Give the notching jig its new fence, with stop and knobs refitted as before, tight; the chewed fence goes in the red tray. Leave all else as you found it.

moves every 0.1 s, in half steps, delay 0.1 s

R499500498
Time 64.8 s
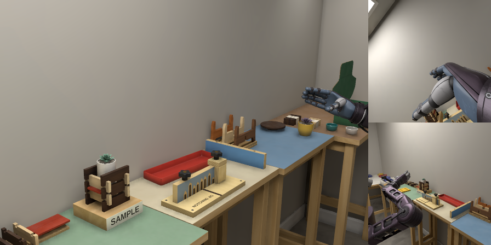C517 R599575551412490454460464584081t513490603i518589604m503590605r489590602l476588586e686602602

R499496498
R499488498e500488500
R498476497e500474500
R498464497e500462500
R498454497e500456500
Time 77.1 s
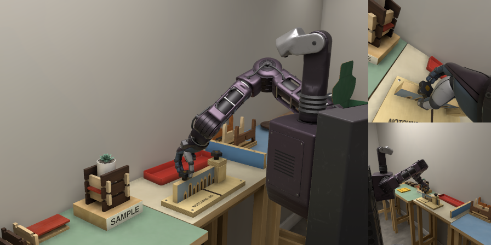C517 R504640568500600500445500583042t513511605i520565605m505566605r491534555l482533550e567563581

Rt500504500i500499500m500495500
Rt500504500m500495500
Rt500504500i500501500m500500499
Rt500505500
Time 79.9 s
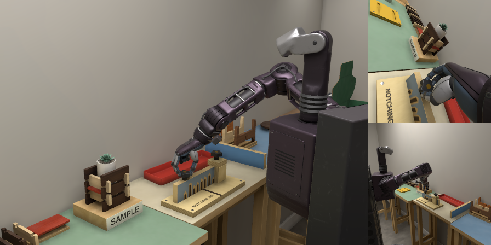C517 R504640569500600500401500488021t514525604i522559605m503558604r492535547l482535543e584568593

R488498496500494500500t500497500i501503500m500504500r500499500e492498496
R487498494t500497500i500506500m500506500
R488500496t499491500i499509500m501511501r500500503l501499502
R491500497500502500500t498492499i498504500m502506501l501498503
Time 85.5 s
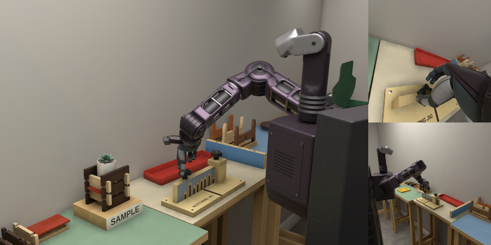C517 R503638570499600500485500599040t519513605i520566605m505566605r492534556l482532550e561564576

Rt492499500
Rt492501500
R502500499
Rt495503499
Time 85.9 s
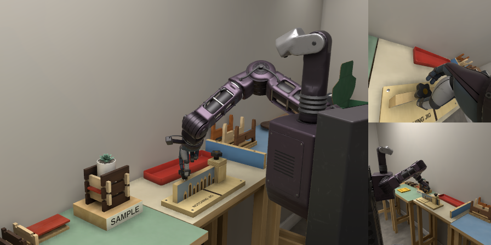C517 R504638571500600500485500599044t512509605i520566605m505566605r492534556l482532550e562564576

Rt497504499
R499500496t501502500i500499501m500499500
R496500491500504500500t502508500i499496500m500496499r500500499l500501499e489496488
R496500486500506500500t502513499i499494500m500494499r500500497l501500498e486494483
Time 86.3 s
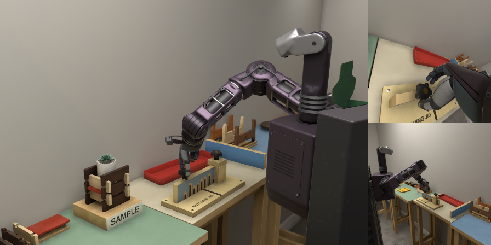C517 R504639570500600500486500599043t511510604i520565605m505565605r492534556l482532550e561564576

R497500485500506500500t502516498i499492499m500492498l501500498e489494483
R499500488500506500500t502513498l501500498e492496488
R500498493500506500500t503512498i500490498m500492499r500500498l500500498e492494488
R500498493t503509498m500494499r500500498l500500498
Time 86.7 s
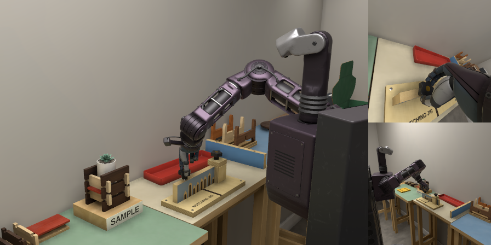C517 R504639569500600500490500600028t511519604i520562605m505558604r492534553l483533547e559563573

R500498493500502500500t503509498r500500498l500500498
Rt503507499i498491499m500497500r500500498
Rt503504499i498492499m500498500r500500498l500501498
Rt503509498i498488497m500496499r500500498
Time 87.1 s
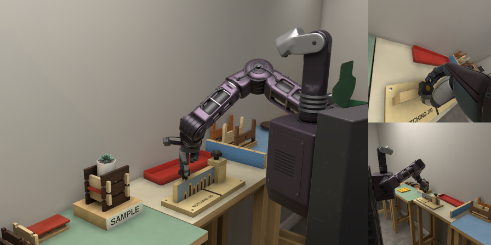C517 R504639568500600500492500600028t511519604i520562606m505557605r492534550l482533545e559563573

R498500494t503514497i498485497m500493498r500501498
R498500494500480500500l500501499e511508517
R501500494499442498500e537524552
R501500494499412498500t504514497r499501499e562544581
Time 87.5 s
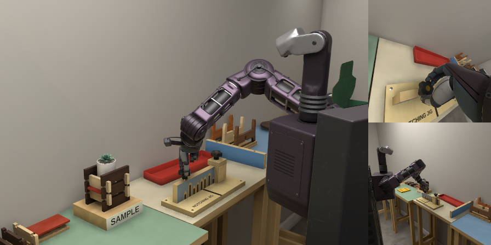C517 R504639568500600500477500597026t511520604i520562606m505556605r492535548l482534543e561564576

R501500494498398501500i498485496
R501500494498398501500t502513497
R501500494500396500500
R502500496500398500500e568508541
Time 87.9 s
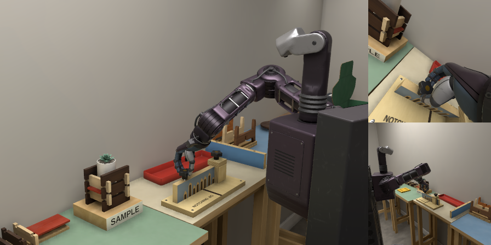C517 R504639569501600500420500560026t512520604i520561606m505555604r491535547l482535543e575570590

R505500497500398500500
R505500497500402500500
R503500498498410501500
R503500498498416501500
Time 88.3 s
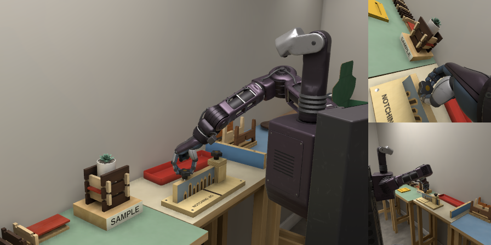C517 R504639569500600500400500499026t512520604i520562606m505556604r491535547l482535543e585571594

R502500499500418500500e514556522
R503500501500418500500
R503496501498434501500
R503488501498462501500t501514497r500501499
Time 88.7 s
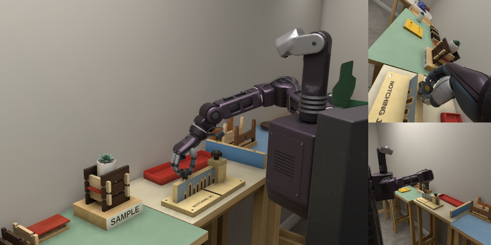C517 R503638569500600500414500449026t513520604i520562606m505555604r491535547l482535543e586583598

R504478499
R503470498t500512497i499488497m500497499
R501472497t500510498i499490498m500499500l500501500
R499482498m500499499
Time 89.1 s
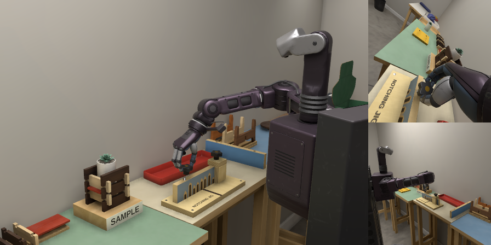C517 R504634569500600500417500445027t511518604i520560605m505555604r491536547l482535543e587582598

R499490498
hold
hold
hold
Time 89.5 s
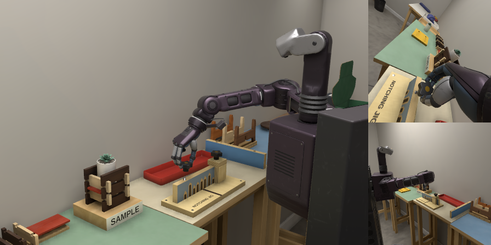C517 R504632569500600500417500445027t511518604i520560605m505555604r491536547l482536543e587582598

R493496500500506500500
R483494504500514500500
R470506508500526500500
R460524512500534500500
R455536516500540500500t503511498
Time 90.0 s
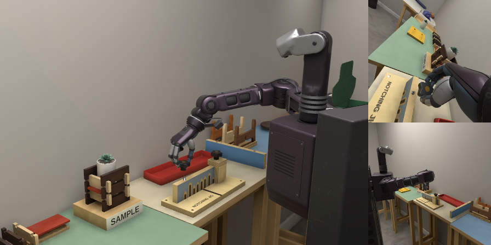C517 R500633571500600500410500455027t511518604i520560605m505555604r491536547l482536543e583580596

R455538516500540500500t503513497i498489497m500498499
R455540516500540500500t503515496i498488497m500497499
R455540516503540501500t502516496m500496499
R456540517503540501500
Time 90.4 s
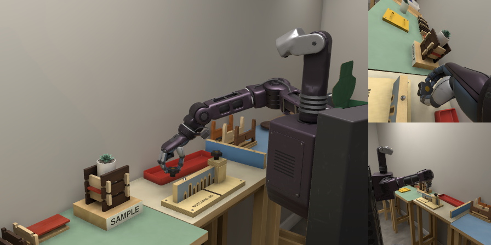C517 R492640574500600499402500478027t512518604i520560605m505555604r491536547l482536543e578580594

R455538516501540502500i498487497e452500472
R455540516500540500500e450504468
R457540514500538500500e455520472
R466550513500532500500e467546483
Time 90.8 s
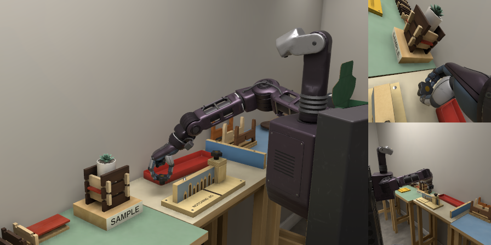C517 R482649578500600500400500508026t512518604i520560606m505554604r491536547l482536543e566582587

R477558508501522502500e474560491
R489548502501512502500e486554497
R497532499t501512497i499490498m500498499e498536501
Rt500504500i500497500m500499500e501516502
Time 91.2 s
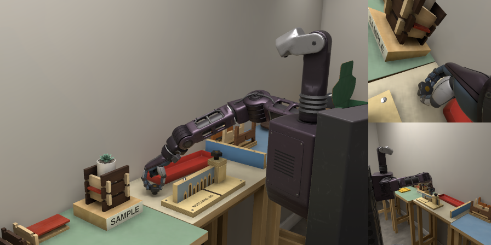C517 R478659580500600500402500522026t512518604i520560606m505554604r491536547l482536543e563592586

Rt500499500i500501500m500501500
R501500497t500497500i500503500m500503500
Rt500495500i499505500m500505500
Rt501494500i499506500m500510501r500499503l500498502
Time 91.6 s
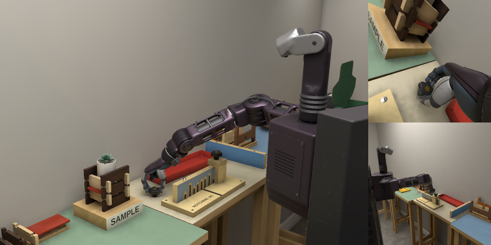C517 R478660580500600500402500522030t511516604i520562606m505556604r491536547l482536543e563592586

Rt501497500i500503500l500499502
Rr500498506l500499504
Ri500499499r500500503l500499502
Rt500501500r500500503l501498503
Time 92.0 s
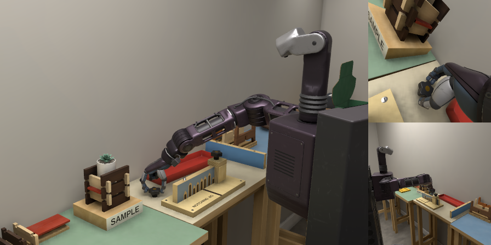C517 R478660580500600500402500522041t512512604i520567606m505565605r491534551l481534546e563592586

Rr500500502l501499503
Rl501500503
Rr500500502
Rr500500501l500500501
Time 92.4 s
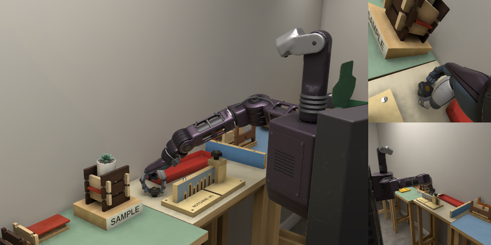C517 R478660580500600500402500522040t512513604i520566605m505566605r492535555l482533550e563592586

R502486499t500497500i500503500m500503500
R504464499500502500500r500499501
R526446509500510500500
R560440525502524499500
R588442538502536499500
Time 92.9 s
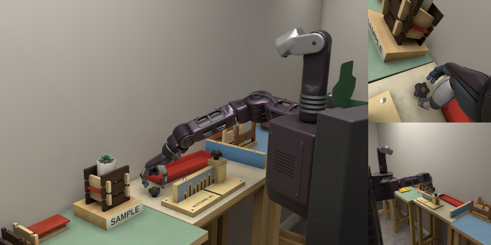C517 R481653581500600500403500526045t512510604i520569605m505568605r492534556l482533550e568586589

R600446541500540500500e582444536
R600448541499540498500e582448529
R603450542499542498500e586450524
R601450543499542498500e584454518
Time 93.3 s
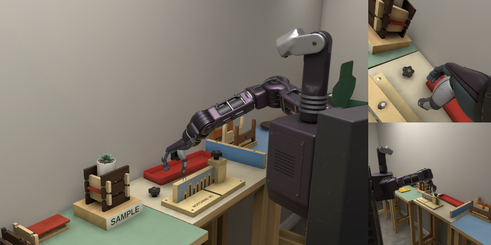C517 R500643589500600500414500551046t512510604i520569605m505568605r492534556l482533550e585575596

R603450542499542498500e587458514
R600450541501542497500e585462508
R600450541501542497500e586464503
R587462536501536497500e572474500
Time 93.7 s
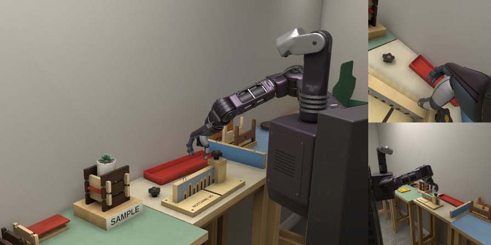C517 R520633598499600500432500573046t512510604i520569605m505568605r492534556l482533550e602568598

R563480525499526498500e552486499
R537496516499516498500
R516506506
R503506501502504499500
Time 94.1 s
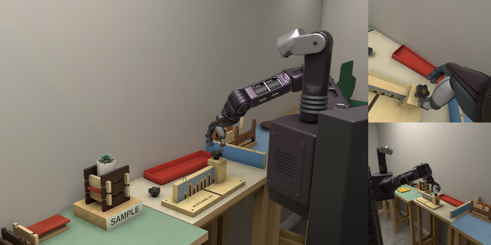C517 R532629603500600499444500583046t512510604i520569605m505568605r492534556l482533550e609566598

hold
hold
hold
R501514497500498500500
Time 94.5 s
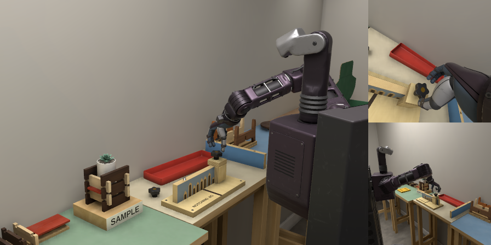C517 R532630603500600500445500584046t512510604i520569605m505568605r492534556l482533550e609566598

R498526497t500506500i500495500m500495500
R498530497
R498522497i500495500m500495500
Rt500504500i500501500m500495500
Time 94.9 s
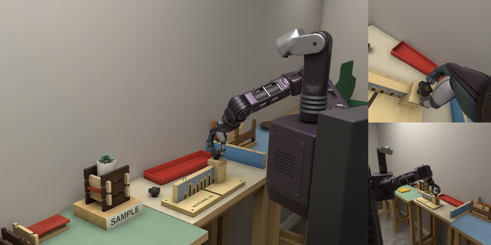C517 R532635603500600500445500583037t512515604i520565605m505564605r492534556l482533550e608569599

R501504497t500504500m500501500
Rt500504500m500501500
Rt500504500
Rt500504500
Rt500504500
Rt500500499
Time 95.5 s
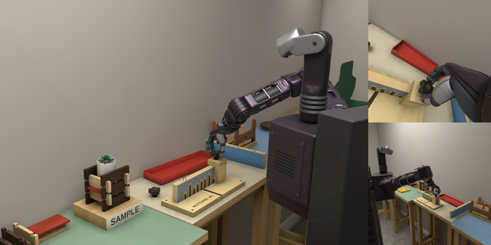C517 R532635603500600500445500583032t513521605i520567605m505565605r492534556l482533550e608570599

Rt501515496i500492500m500492498r500500499l500500499
Rt503526490i499486498m500486496r500500497l501500498
Rt502524492m500488496
Rt503526489i498487497m500487495l501500498
Rm500487496r500500498l501500498
Rt503528489i498486497m500486496r500500498
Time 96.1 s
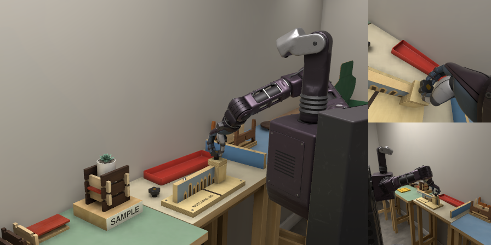C517 R532636603500600500445500583026t513524604i520564605m504562605r492534552l483533547e608570599

Rr500500498l500500498
hold
R497498499500478500500r500500498l500500498
R497498499499436498500e545506503
R500498500500408500500t503529487i498485497m501485495r500500498l500501498
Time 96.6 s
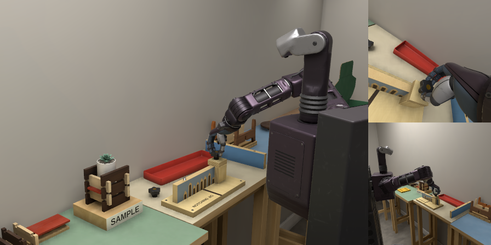C517 R532635603500600500437500578026t513524604i520563605m504561605r492533550l482533545e609570599

R500500500500402500500t503533485i498483496m501484494r500501498
R500500500500408500500t504536481i497481495m501481492
R497498499500412500500t504537480i497480494m500480492l500501499
R497498499501414502500r500501499e516560513
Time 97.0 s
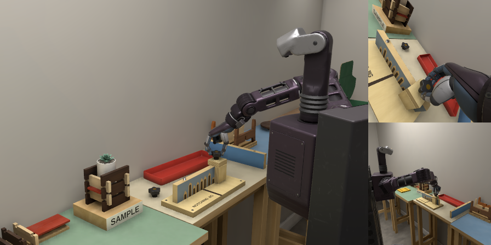C517 R532635604501600500403501524025t513524604i521563605m504561605r492534548l482534543e618572600

R496498498501426502500t502524491i498488498m500488496e506574516
R493498497500456500500t500504499i500498500m501499500r500500501l500499500
R491498497t500498500i500502500m501505501r500499501
R488498493t499497500i500504500m501507501
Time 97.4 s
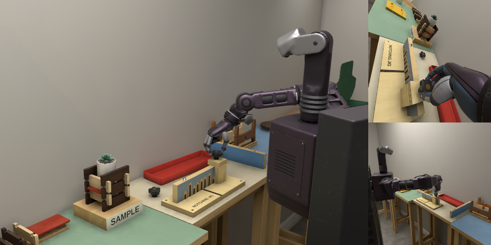C517 R532635604500600500401500484028t514521605i521563605m504559605r492534548l482534543e619583602

R489500495t499492499i499507500m501510500r500500501l500500501
R491500497500500500500t499493499i499504500m501505500r500499502l500501503
R490500499500502500500t499495500i499499500m501501500r500500505l500500503
R488500508500510500500t499497500
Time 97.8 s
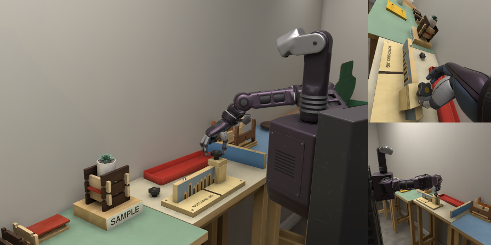C517 R530635604500600499401500484043t513511604i520568605m505567605r492533551l482534545e618583602

R484500516502518499500r500500502l501498503
R478498522502520499500r500500502
R471498522500520500500t497503500l501499502
R460498512500520500500t497505500l500500501
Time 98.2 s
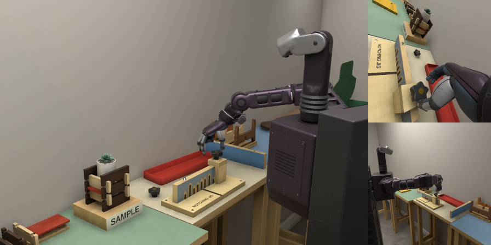C517 R526635608500600500400500497047t513507604i520566605m505566605r492534554l482532548e614582602

R457500493500522500500t498507500r500500501l500500501
R464500471501522502500t500508500
R482498459501520502500t502508500
R508498454500520500500t505506500l500501501e503470493
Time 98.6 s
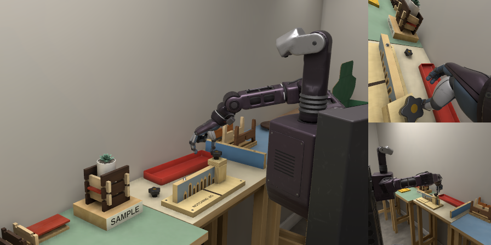C517 R519635605500600500401500511039t508514604i520566605m505566605r492534555l482532549e609579601

R529498461500522500500t506502501e522468493
R545500482500522500500t506499501
R551500504500522500500t504495501
R543502529501522497500t501492501
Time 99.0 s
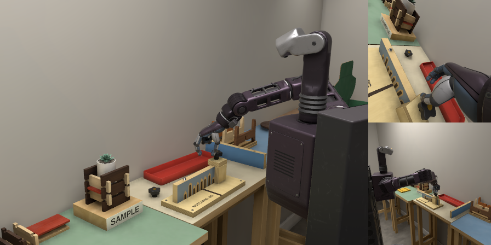C517 R526635601499600500403499525032t517521604i520566605m505566605r492534555l482533550e614575600

R526502545501522497500t497490501
R501500555500520500500t493492500
R477500549500520500500t492497500
R460500529502520499500t491503499
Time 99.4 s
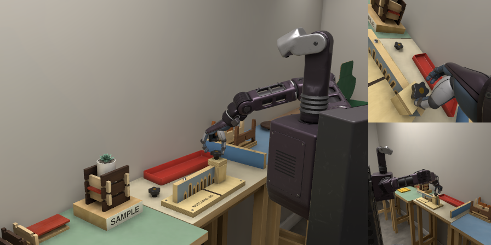C517 R528635610500600499408500539048t516505605i520566605m505566605r492534555l482533550e615575601

R453500505502520499500t494507499
R458498480500522500500t497509500
R473498463501522502500t502509500
R498498453501522502500t506505501e487482494
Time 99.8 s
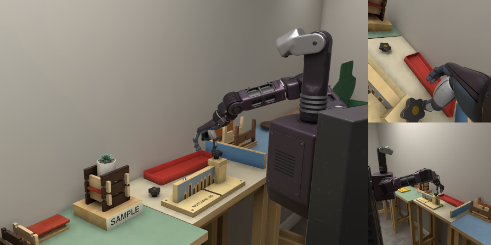C517 R521635609500600500415500552039t505515604i520566605m505566605r492534555l482533550e607574600

R520500455500520500500t508501501
R542500469500520500500t508496501
R552502494500522500500t505492501
R549502520501522497500t501490501
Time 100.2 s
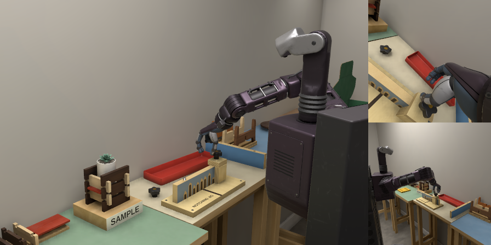C517 R526634603499600500423499563033t518520604i520566605m505566605r492534555l482533550e610572600

R538502539501522497500t496490501
R517500551501522497500t493493500
R493500550500520500500t492499500
R468500536500520500500t492504500
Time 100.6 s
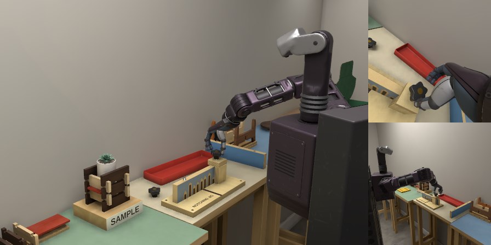C517 R531634612500600500433500574050t515504604i520566605m505566605r492534555l482533550e612573600

R455500516502520499500t495508500e446492495
R454500490502522499500t499510500
R466498467500522500500t505510500
R488498453500522500500t507506500
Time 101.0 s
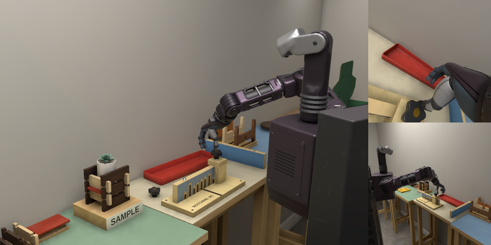C517 R523634612500600500444500583038t506515604i520566605m505566605r492534555l482533550e602571599

R513500451500520500500t508501500
R537500461500520500500t507496501e509484496
R550500481500522500500t504492501e520476494
R555500507501522497500t499490501e524474493
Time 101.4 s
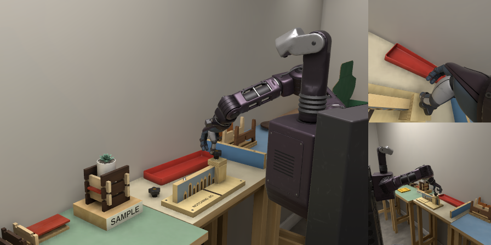C517 R528634605499600500456500590034t520519604i520566605m505566605r492534555l482533550e602568598

R546502529501522497500t493491501e525486498
R528500546499520498500t492496501
R505500550500520500500t491502500
R479500541500522500500t493507500
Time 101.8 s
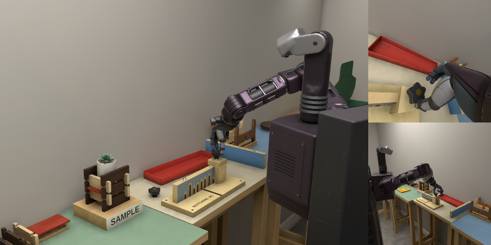C517 R534634612499600499470500595050t513504605i520566605m505566605r492534555l482533550e605567598

R461500521502522499500t497509500e447500492
R455500497501520497500t501510500e436486483
R461500473502518499500t506507500e440478478
R477500455t508503500e458476480
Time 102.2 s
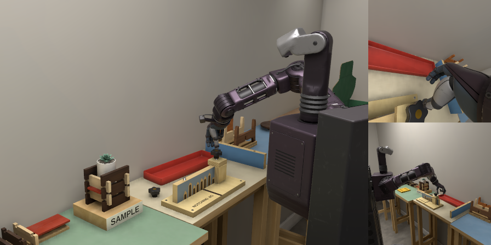C517 R527634614500600500483500599035t506518604i520566605m505566605r492534555l482533550e594565595

R497498449t508498501e479470480
R522500454t505494501e502468484
R538500467t502491501e519476492
R538500484t498490501e524488501
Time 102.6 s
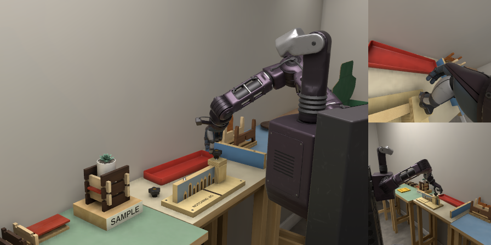C517 R528634606500600501485499599035t520518604i520566605m505566605r492534555l482533550e593560592

R528500498t494492501
R514500503t493495500
R506500501499500498500t492498500
Rt493500500
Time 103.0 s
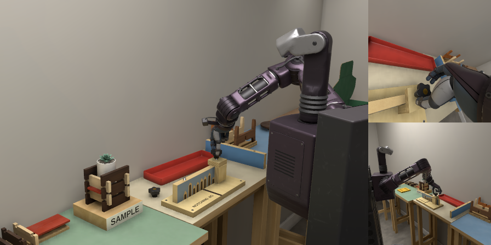C517 R532634606500600500485500599045t515509605i520566605m505566605r492534555l482533550e596559593

Rt494502500
Rt495503500
R501500497t497499499i500497500m500497500
R497500492500502500500t500504500i500498500m500498500
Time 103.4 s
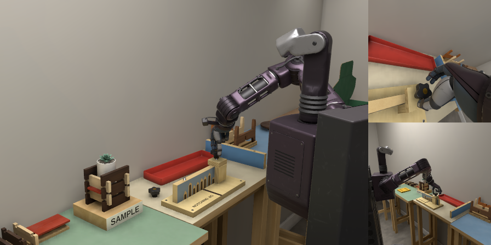C517 R532634606500600500485500599045t512508605i520566605m505566605r492534555l482533550e596559593

R496500486500504500500t501510499i500496499m500496499r499501498l500500498
R494500484500506500500t502517498i499493499m500493498r500500497
R497500485500508500500t502518497i499491499m500491498l501500498e485486488
R498498489500508500500t502516497i499491499m500491498r500500498l501501498e483482485
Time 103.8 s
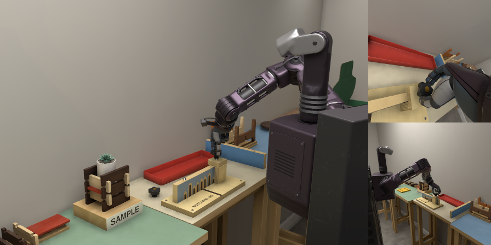C517 R532634604500600500489500599029t512518604i520561605m505558604r492534553l482533548e594558592

R499498491500506500500t502514497i499488498m500493499r500500498e486482486
R500498493500504500500t502511498r500500498l500500498e492488491
Rt502509498i499489498m500496499r500500498l500500498
Rt502505499i499491499m500498500r500500498
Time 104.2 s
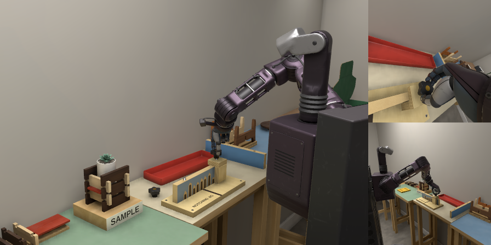C517 R532634604500600500493500600027t511519604i520562605m505556604r492534550l482534546e592556590

R498498494500500500500i499490498r500501498l500500498
Rt503511498i498487497m500495499l500501498
R498500494500498500500t503514497i498486497m500494498
R498500494500468500500t503516496i498484496m500492497r499501499
R500500493500432500500e567522528
